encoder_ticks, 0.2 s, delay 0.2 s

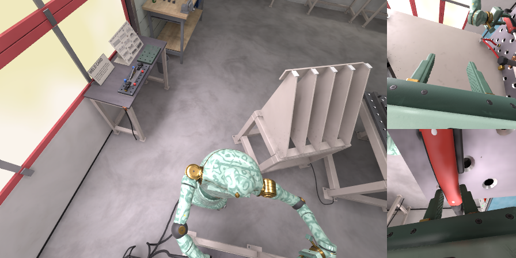R joints 101 9 -107 68 -125 111 -72, 558 -102 34, -4 -30 -95, 100 8 -6, 32. L joints 12 62 32 109 157 -75 66, 449 355 347, 50 -86 0, -1 -1 -100, 62. Torso joints 277. Base. Camera 340 -281 1351, -49 -1 -87, -17 98 8
3201,2148,829,2826,621,3309,1234,32,2189,2752,2411,3291,3834,1192,2798,62,277,0,0,2048

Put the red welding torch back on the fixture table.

3177,2143,825,2812,616,3287,1241,0,2195,2755,2402,3286,3835,1194,2796,62,276,0,0,2048
